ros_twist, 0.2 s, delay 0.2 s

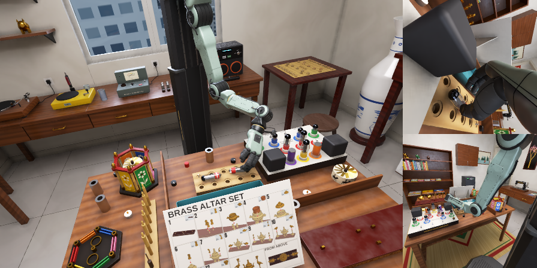R 600 -155 84, -26 -50 -83, 79 -61 12, 42, tips 20 25 149, 31 87 150, 8 87 150, -13 48 80. Base. Camera 1174 -711 818, -71 42 -56, 56 82 -10

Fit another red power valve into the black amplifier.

twist: {linear: {x: -0.001, y: -0.002, z: -0.050}, angular: {x: 0.00, y: 0.00, z: 0.00}}
gripper: {position: 0.042}
thumb: {thumb_x: 0.000, thumb_y: 0.000, thumb_z: 0.000}
index: {index_x: 0.000, index_y: 0.000, index_z: 0.000}
middle: {middle_x: 0.000, middle_y: -0.006, middle_z: 0.000}
ring: {ring_x: 0.000, ring_y: 0.000, ring_z: 0.000}
cmd_vel: {linear: {x: 0.000, y: 0.000}, angular: {z: 0.00}}
